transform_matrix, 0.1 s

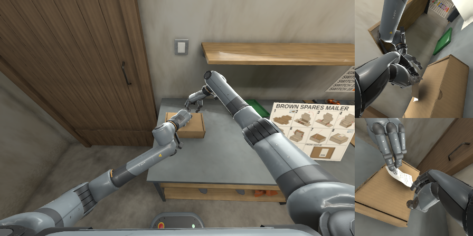R 678 -106 913, -8 4 -100, 12 99 3, 30, tips 16 24 124, 26 70 125, 6 70 125, -13 40 67. L 583 -57 932, 63 -18 -76, -51 65 -57, 0, tips 18 -41 123, 24 -52 124, 6 -50 123, -14 -43 57. Base. Head -1 47. Camera 130 -1 1425, 69 -1 -73, -1 -100 0
right matrix: -0.989 0.121 -0.079 0.678 0.119 0.992 0.036 -0.106 0.083 0.026 -0.996 0.913; gripper: 0.030; thumb: 0.016 0.024 0.124; index: 0.026 0.070 0.125; middle: 0.006 0.070 0.125; ring: -0.013 0.040 0.067
left matrix: -0.590 -0.506 0.629 0.583 -0.742 0.647 -0.176 -0.057 -0.318 -0.570 -0.758 0.932; gripper: 0.000; thumb: 0.018 -0.041 0.123; index: 0.024 -0.052 0.124; middle: 0.006 -0.050 0.123; ring: -0.014 -0.043 0.057
base: 0.000 0.000 0.000
head: -0.009 0.815

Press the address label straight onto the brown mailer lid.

right matrix: -0.989 0.122 -0.081 0.676 0.119 0.992 0.037 -0.126 0.085 0.027 -0.996 0.914; ring: -0.013 0.040 0.066
left matrix: -0.558 -0.449 0.698 0.591 -0.745 0.641 -0.183 -0.057 -0.366 -0.622 -0.692 0.944; thumb: 0.019 -0.050 0.120; index: 0.023 -0.046 0.122; middle: 0.006 -0.048 0.122; ring: -0.013 -0.042 0.058
head: -0.010 0.815
